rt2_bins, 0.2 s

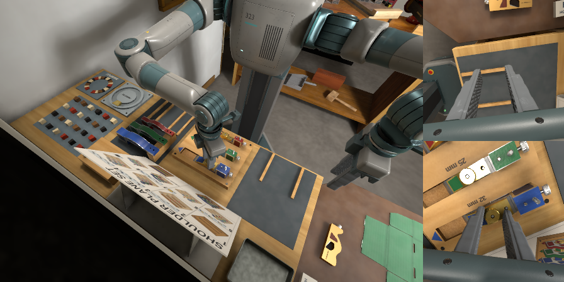R 576 46 56, 0 0 -100, 59 80 0, 31. L 492 407 169, 0 0 -100, 100 -2 0, 40. Base. Camera 870 211 649, -51 -28 -81, -51 86 3

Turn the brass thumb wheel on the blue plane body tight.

0 129 128 128 128 128 215 192 128 128 128 128 128 128 176 128 128 128
